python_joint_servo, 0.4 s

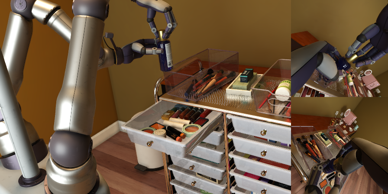R joints -40 34 71 -51 97 103, 523 -118 267, 0 0 -100, 46 -89 0, 20, tips 17 32 136, 24 68 138, 6 69 138, -13 63 134. L joints -44 32 123 24 -54 57, 518 -111 214, 43 -90 -10, -90 -43 -2, 40, tips 17 -21 137, 25 -78 138, 6 -78 138, -14 -76 134. Camera -350 -949 550, 61 68 -39, 70 -70 -14
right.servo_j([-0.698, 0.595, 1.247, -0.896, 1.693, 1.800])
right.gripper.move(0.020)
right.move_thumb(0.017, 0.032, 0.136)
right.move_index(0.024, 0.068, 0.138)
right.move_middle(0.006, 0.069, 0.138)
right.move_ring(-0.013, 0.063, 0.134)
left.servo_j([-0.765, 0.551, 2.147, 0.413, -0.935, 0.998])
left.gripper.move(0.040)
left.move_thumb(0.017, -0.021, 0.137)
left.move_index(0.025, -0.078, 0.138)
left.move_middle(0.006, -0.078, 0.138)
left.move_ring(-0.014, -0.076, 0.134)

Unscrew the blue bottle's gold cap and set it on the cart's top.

right.servo_j([-0.676, 0.394, 1.530, -0.912, 1.285, 1.399])
right.gripper.move(0.005)
right.move_thumb(0.018, 0.048, 0.132)
right.move_index(0.023, 0.058, 0.135)
right.move_middle(0.005, 0.062, 0.135)
right.move_ring(-0.013, 0.062, 0.134)
left.servo_j([-0.566, 0.526, 2.188, -0.221, -0.839, 1.331])
left.gripper.move(0.025)
left.move_thumb(0.022, -0.076, 0.112)
left.move_index(0.023, -0.047, 0.127)
left.move_middle(0.005, -0.057, 0.130)
left.move_ring(-0.014, -0.070, 0.133)
